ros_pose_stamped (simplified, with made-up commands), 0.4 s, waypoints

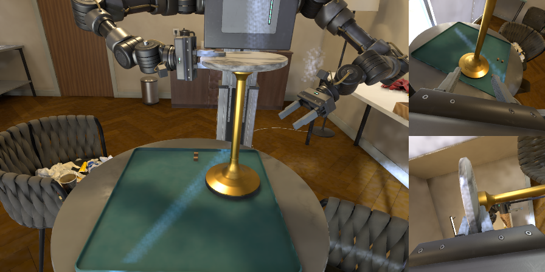R 530 -112 1136, 24 97 4, 1 4 -100, 16. L 487 111 955, 26 -79 -55, -95 -32 0, 70. Base. Camera 1194 -124 1250, -89 -4 -46, -5 100 2
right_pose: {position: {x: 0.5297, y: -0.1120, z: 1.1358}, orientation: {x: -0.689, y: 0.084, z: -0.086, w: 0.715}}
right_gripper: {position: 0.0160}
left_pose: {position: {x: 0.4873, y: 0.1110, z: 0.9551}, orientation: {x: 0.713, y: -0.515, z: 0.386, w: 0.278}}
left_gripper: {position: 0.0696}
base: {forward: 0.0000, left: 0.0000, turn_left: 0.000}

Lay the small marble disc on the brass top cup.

right_pose: {position: {x: 0.5290, y: -0.1116, z: 1.1368}, orientation: {x: -0.689, y: 0.081, z: -0.086, w: 0.715}}
right_gripper: {position: 0.0340}
left_pose: {position: {x: 0.4865, y: 0.1111, z: 0.9553}, orientation: {x: 0.716, y: -0.510, z: 0.390, w: 0.274}}
base: {forward: -0.0002, left: 0.0000, turn_left: 0.001}
